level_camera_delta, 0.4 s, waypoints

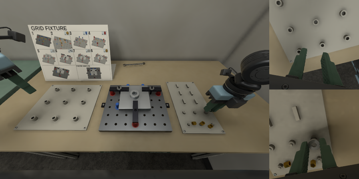R 329 343 197, 0 100 -1, 100 0 -1, 22. L -366 223 210, 0 100 0, 86 0 -50, 29. Base. Head 0 48. Camera 382, 0 74 67, 100 0 0

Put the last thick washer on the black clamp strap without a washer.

R468440499500500500490 L500500500 B500500500 E499500
